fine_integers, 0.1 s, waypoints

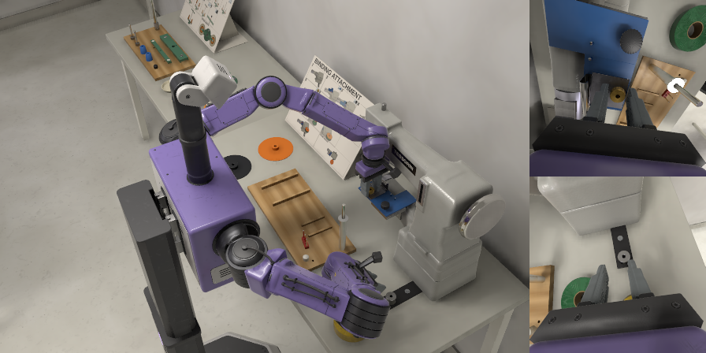R 455 -224 117, 64 3 -77, 4 -100 0, 34. L 590 35 213, 0 0 -100, -99 -10 0, 32. Base. Camera -204 -1096 1627, 26 67 -70, 91 -42 -6
45520,-22398,11684,-29359,-621,-10685,3447,59043,3526,21343,23296,-21030,-53,3177,0,0,0

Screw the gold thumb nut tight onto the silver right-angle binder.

45511,-22350,11650,-29414,-713,-10601,3446,59057,3465,21319,15460,-27327,-71,0,-1,1,11
